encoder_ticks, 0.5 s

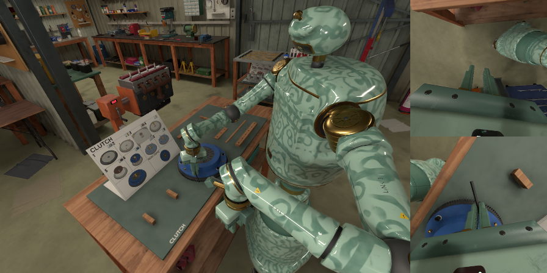R joints 54 -1 -54 70 83 -120 -16, 490 23 88, 2 11 -99, 95 32 5, 5. L joints 64 78 -62 127 121 -113 32, 347 350 208, 0 0 -100, -79 -62 0, 21. Torso joints 419. Base. Camera 399 642 750, 4 -80 -59, -100 0 -7
2664,2040,1434,2850,2995,686,1867,5,2776,2934,1342,3491,3428,764,2416,21,419,0,0,2048

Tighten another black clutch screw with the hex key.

2675,2044,1434,2867,3022,656,1871,0,2776,2934,1342,3490,3428,765,2416,21,419,0,0,2048
